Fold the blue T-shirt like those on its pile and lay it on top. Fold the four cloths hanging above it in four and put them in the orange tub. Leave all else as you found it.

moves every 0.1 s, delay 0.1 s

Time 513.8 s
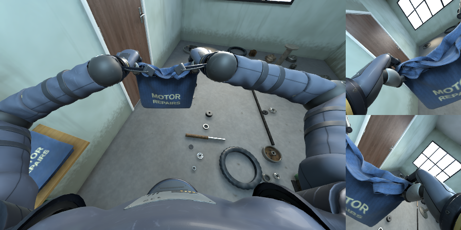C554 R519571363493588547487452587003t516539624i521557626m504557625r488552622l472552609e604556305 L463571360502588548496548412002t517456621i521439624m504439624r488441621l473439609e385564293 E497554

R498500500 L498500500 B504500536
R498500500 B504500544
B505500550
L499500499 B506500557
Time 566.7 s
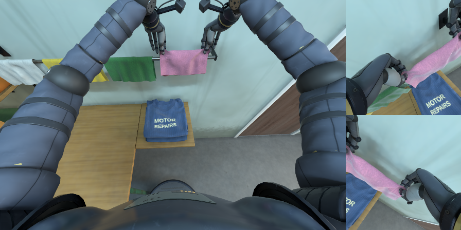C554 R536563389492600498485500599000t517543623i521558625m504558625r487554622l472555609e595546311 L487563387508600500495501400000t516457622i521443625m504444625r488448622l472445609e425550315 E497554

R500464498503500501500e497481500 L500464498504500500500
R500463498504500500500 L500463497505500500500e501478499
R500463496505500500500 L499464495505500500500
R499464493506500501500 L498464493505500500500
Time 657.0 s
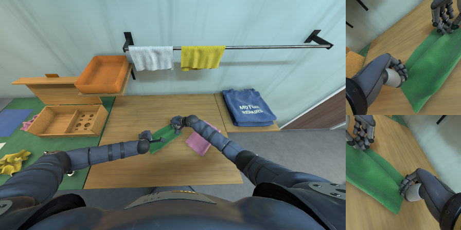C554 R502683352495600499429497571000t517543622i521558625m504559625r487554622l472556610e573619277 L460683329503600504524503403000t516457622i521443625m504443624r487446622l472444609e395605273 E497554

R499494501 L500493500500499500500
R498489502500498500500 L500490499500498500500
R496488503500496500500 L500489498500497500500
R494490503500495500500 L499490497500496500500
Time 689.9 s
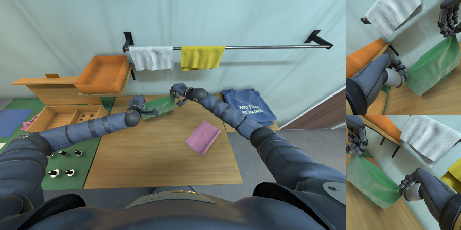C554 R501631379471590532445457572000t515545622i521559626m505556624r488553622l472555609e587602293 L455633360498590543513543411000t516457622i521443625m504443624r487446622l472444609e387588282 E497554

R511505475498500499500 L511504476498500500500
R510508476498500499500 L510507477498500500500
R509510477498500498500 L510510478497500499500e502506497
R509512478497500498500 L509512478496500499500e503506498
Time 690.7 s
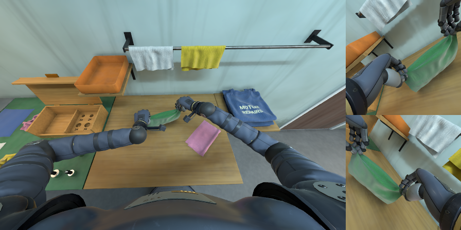C554 R509640360476593526444464575000t515545622i521559626m505556624r488553622l472555609e597606281 L463641342499594535514535407000t516457622i521443625m504443624r487446622l472444609e389594279 E497554

R508517479496499497500 L508516481497500499500e504510496
R509516480497500498500 L508517481497500500500e505510496
R508517481497500498500 L508517481496500500500
R508517481497500498500 L508516481496500499500
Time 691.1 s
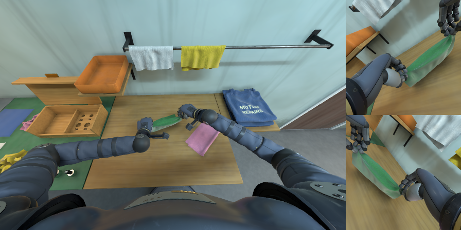C554 R513648351479596521442471576000t515545622i521559626m505556624r488553622l472555609e601607274 L467649332500596529514529405000t516457622i521443625m504443624r487446622l472444609e392599277 E497554

R508518481497500498500 L508517481496500499500
R508517481497500497500 L508517481496500500500
R508517481497500497500 L508517482496500500500
R507516483497500498500 L507516484497500499500
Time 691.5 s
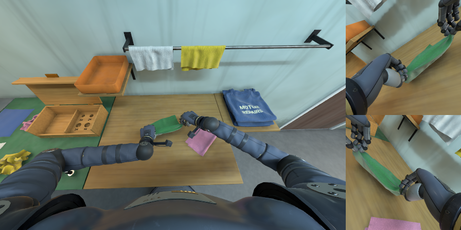C554 R516654343482597517441476577000t515545622i521559626m505556624r488553622l472555609e603608270 L470656325500597524514524404000t516457622i521443625m504443624r487446622l472444609e394603275 E497554

R506514486497500498500 L506513486497500499500
R504510489 L505510489e504503499
R503508492499500499500 L503507493498500500500
L501504497
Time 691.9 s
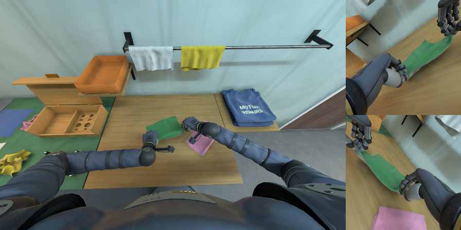C554 R518660337485598514441480578000t515545622i521559626m505556624r488553622l472555609e605608266 L472661319501598521515521403000t516457622i521443625m504443624r487446622l472444609e396606273 E497554

hold
R500500500
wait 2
R498500505499500500500 L498499504
R495500510499500499500 L496500509499500500500
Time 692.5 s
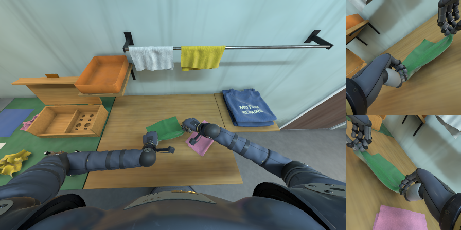C554 R518661337485598513441480578000t515545622i521559626m505556624r488553622l472555609e604608266 L472662319501598520515520403000t516457622i521443625m504443624r487446622l472444609e396606273 E497554

R492500517499499499500 L493500515498499500500
R490501521498499499500 L491500519498499499500
R489501524498499498500 L490501520497499499500
R489501523498499498500 L491501520497499499500
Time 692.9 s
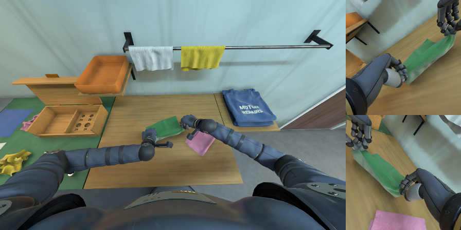C554 R516661343486598511440483578000t515545622i521559626m505556624r488553622l472555609e601609271 L470662325501598518516517403000t516457622i521443625m504443624r487446622l472444609e395604274 E497554

R489503522498499498500 L491502520498499500500e498492508
R490506522498499498500 L491504519498499500500e498493508
R490509521 L491508519498499500500
R491511520499499499500 L491510519498499499500
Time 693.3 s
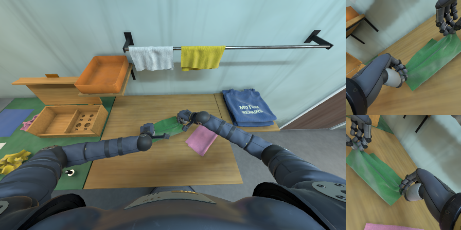C554 R511663353489599507438487578000t515545622i521559626m505556624r488553622l472555609e593608281 L466663333502599514517514402000t516457622i521443625m504443624r487446622l472444609e394601277 E497554

R491512520498499499500 L492512518497500499500
R491513519498500498500 L492513517497500500500
R492515517498500498500 L492514517498500500500
R492516517499500498500 L492516516498500499500
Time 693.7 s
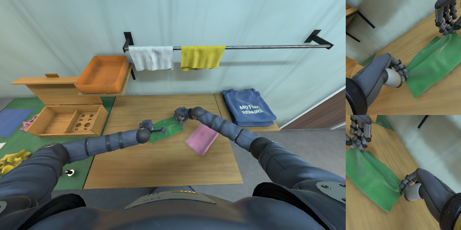C554 R507668361491599504437491577000t515545622i521559626m505556624r488553622l472555609e585608288 L462668341502599510518509402000t516457622i521443625m504443624r487446622l472444609e395600279 E497554

R493518516499500498500 L493518515498500499500
R494519513498500498500 L494519513497500500500e507500506
R496518510498500499500 L495519510497500500500e507500506
R497517507498500499500 L497517508498500499500
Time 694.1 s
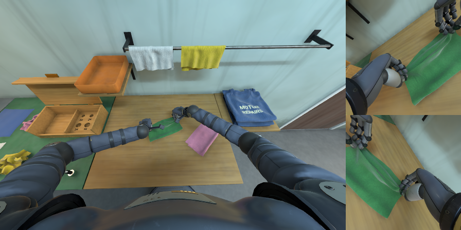C554 R504677369494600501437495577000t515545622i521559626m505556624r488553622l472555609e573608294 L459677348503600505518505402000t516457622i521443625m504443624r487446622l472444609e398601281 E497554

R498513505499500498500 L498513505498500499500
R498508503 L499509502
R500505501
L500501500
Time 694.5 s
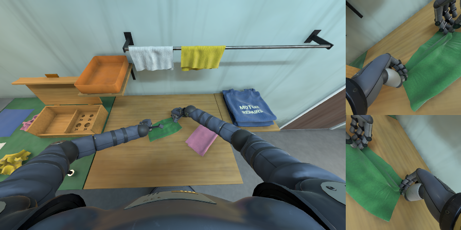C554 R503682370496600499437498577000t515545622i521559626m505556624r488553622l472555609e569608295 L458682350504600503518502402000t516457622i521443625m504443624r487446622l472444609e399602282 E497554

hold
hold
R499501501499500500500 L500500502t500493498
R498501502t501504498i499493497m500499500r500502500l500502501 L499500503t500497499i499504499m501500500r500498500l500498500
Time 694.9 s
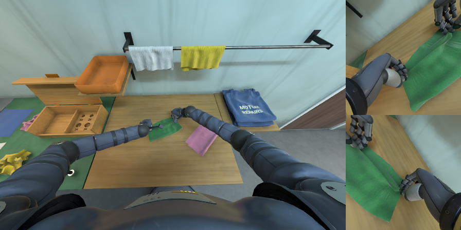C554 R503682371496600499437498577000t515545622i521559626m505556624r488553622l472555609e569608296 L458682350504600503518502402000t516457622i521443625m504443624r487446622l472444609e400602282 E497554

R498501503t500493501i499500499m499505501r500508500l500507501 L499500504t499506502i499498500m500496501r500493500l500493500
R497500503t500488502i500502499r500508500l500507500 L499500504t499511503i500495501m500495501r500491500l500492500
R497500503t500481502i500509500m500512501r500512500l500509500 L500500504t499517503i500489501m500491501r500491499l500489500
R497500504t500486502i500505501m500507501r500505500l500505500 L499500504t499509501i500495500m500496500r500496500l500495500
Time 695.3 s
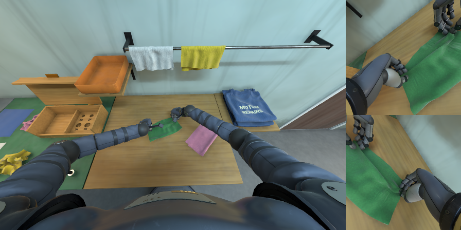C554 R502683372496600499437498577012t515535623i521561625m504562625r488562622l472563609e567607296 L458683352504600503518502402014t515467624i521438626m504437625r487437622l472435609e400602282 E497554

R497500503t500482501i500509501m500511501r500509500l500510500 L499500504t500510500i500492500m500492500r500491500l500491500
R497500503i500504500m500504500r500504500l500506500 L499500504t500502500i500499500m500498500r500497500l500498500
R498500503t500485500i500508500m500507500r500509500l500509500 L500500503t500508500i500492500m500492500r500491500l500492500
R498500503t500491500i500504500m500502500r500504500l500504500 L500500503t500503500i500497500m500497500r500497500l500498500
